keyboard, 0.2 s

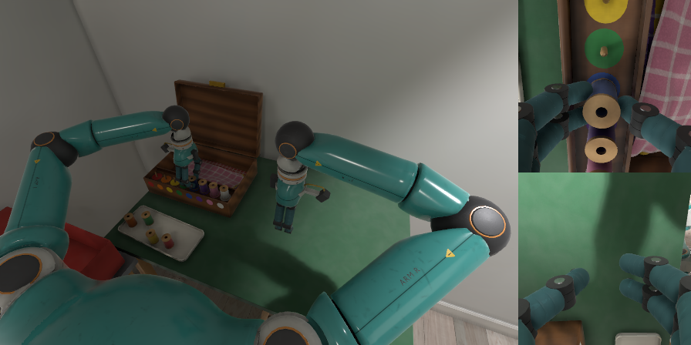R 58 517 391, 0 100 0, -38 0 -93, 24, tips 0 -21 146, 12 20 146, -12 20 147. L -239 603 625, 0 100 0, 39 0 92, 18, tips 0 18 145, 12 -18 147, -12 -18 146. Base. Camera 1479, -2 68 74, 100 3 0

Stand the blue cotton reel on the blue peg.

R> x1 L> f3 x15
